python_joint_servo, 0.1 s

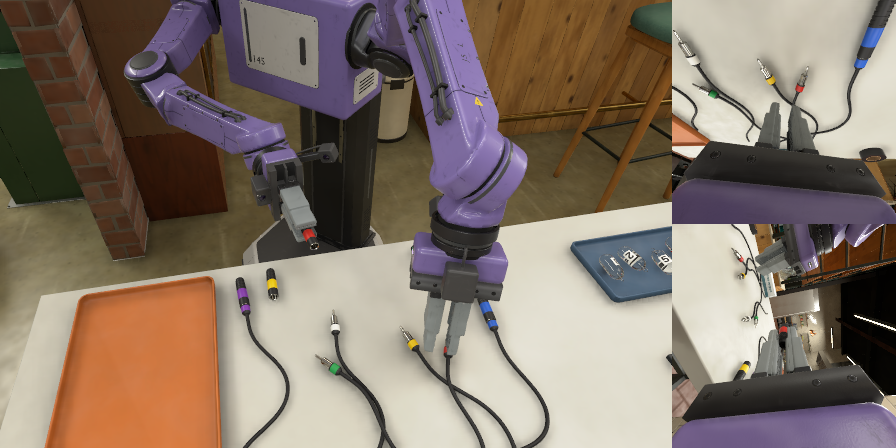R joints 75 -12 92 73 -24 36 -10, 521 341 89, 59 81 -1, 1 0 100, 12. L joints 141 14 -36 77 38 -55 -10, 562 565 56, 31 12 -94, -40 92 -2, 15. Torso joints 603. Camera 898 625 524, -63 -39 -67, -54 84 1
right.servo_j([1.307, -0.207, 1.603, 1.273, -0.411, 0.620, -0.173])
right.gripper.move(0.012)
left.servo_j([2.469, 0.239, -0.633, 1.349, 0.668, -0.955, -0.179])
left.gripper.move(0.015)
torso.move(0.603)

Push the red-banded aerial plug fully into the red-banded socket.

right.servo_j([1.306, -0.205, 1.603, 1.274, -0.413, 0.620, -0.172])
right.gripper.move(0.000)
left.servo_j([2.476, 0.293, -0.627, 1.337, 0.648, -0.906, -0.285])
